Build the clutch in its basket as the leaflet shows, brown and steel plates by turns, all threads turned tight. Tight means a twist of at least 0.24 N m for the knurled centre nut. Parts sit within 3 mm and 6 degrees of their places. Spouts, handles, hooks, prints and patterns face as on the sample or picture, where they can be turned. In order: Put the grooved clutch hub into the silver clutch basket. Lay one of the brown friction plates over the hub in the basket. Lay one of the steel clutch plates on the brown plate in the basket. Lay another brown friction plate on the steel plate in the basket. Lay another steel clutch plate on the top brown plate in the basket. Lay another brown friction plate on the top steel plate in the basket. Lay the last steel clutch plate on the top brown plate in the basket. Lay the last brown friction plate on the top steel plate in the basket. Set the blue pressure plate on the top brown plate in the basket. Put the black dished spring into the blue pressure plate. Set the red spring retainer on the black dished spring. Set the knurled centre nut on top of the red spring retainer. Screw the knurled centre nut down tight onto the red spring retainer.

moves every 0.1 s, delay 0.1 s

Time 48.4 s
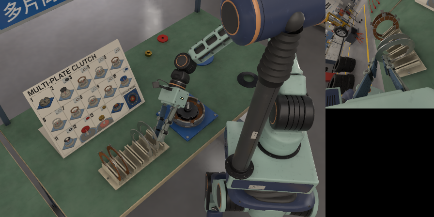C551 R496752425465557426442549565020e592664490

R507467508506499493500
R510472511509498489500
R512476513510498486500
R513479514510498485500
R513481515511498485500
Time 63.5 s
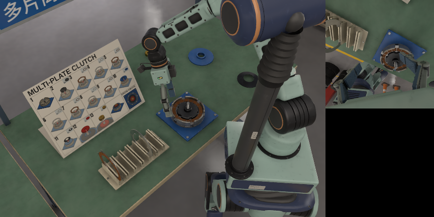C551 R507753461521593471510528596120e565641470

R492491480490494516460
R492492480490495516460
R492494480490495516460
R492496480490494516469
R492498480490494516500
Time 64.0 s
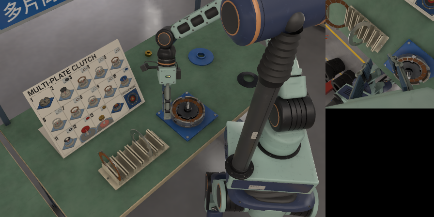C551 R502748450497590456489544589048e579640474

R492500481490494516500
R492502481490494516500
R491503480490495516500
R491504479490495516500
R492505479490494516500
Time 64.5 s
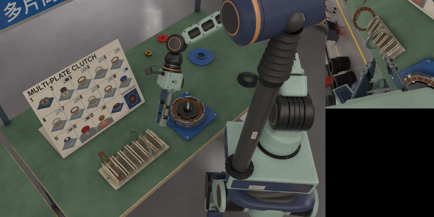C551 R497748439478577440465551578032e590653484

R492506479491494515500
R491506479492495514500
R492507481493496511500
R494507485495498508500
R496505490498499504500
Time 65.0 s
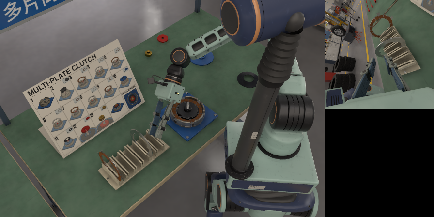C551 R493752428467559426444551566032e595674493

R498503493
R499502497500500500500
hold
hold
hold
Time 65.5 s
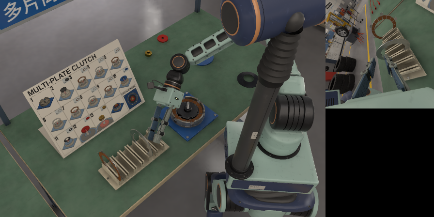C551 R492753425466556425442550564032e594678494

R498504495499500501500
R497508491
R496509489499500501500
R496507491
R497505493
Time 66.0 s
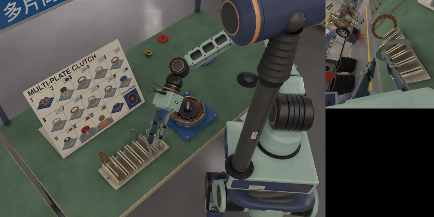C551 R490756422465555424441550563032e592681494

R499503495
R499502498
hold
hold
R501499500500500500478
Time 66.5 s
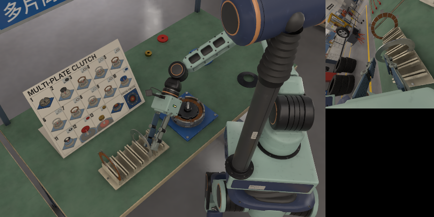C551 R489758419465555424441550563032e590682494

hold
R500500500
hold
hold
hold
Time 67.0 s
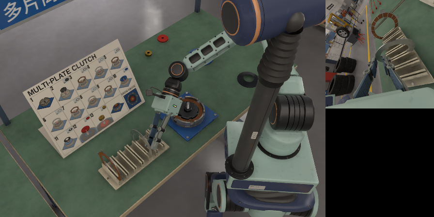C551 R490757419465555424441550563020e590681494

hold
hold
R500490500e502497499
R500478500e506488498
R501465501501500499500e506475495
R503456503503500498500e509466492
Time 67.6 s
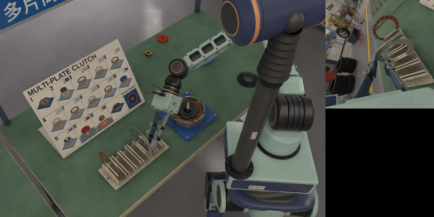C551 R489753420465555424441550563020e592679494

R508457509506499493500e505452485
R514462513509498488500e500444479
R515469515511499486500
R516476517512499486500
R516482517512498485500
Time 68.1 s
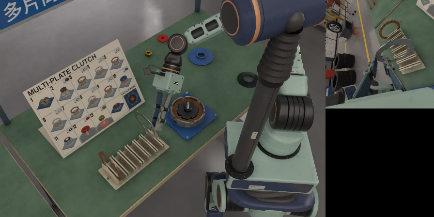C551 R494732425475569432448550570020e593653484

R515486517512498485500
R516489517512499485500
R517493518513499485500
R516498518513498485500
R515502518513498485500
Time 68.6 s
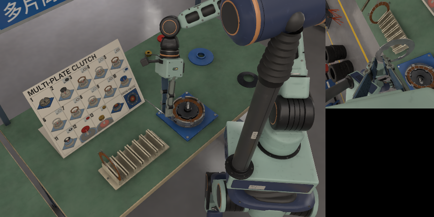C551 R504724434498586450460545580020e587634471

R516507518513499485500
R516511518513499485500
R517516518513499485500
R516520518513499485500
R517525517513498485500
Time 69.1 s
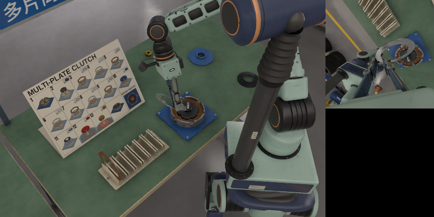C551 R512729443525592471470536589020e576630463

R516529517513498485500
R516531518513499486500
R516532517513499486500e470521504
R516534516512498486500
R514534515511498487500
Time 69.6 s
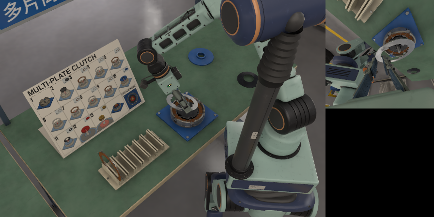C551 R521745453551586493477522595020e559637464

R511528512509499490500
R507522508506499494500
R504514504504500497500
R501507501
R500503500
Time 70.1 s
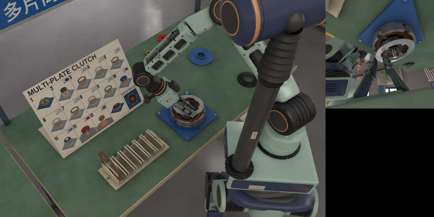C551 R527759458565576505478512597020e547648465

hold
hold
R500499500
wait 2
R499505499501500501500
R499510499502500501500
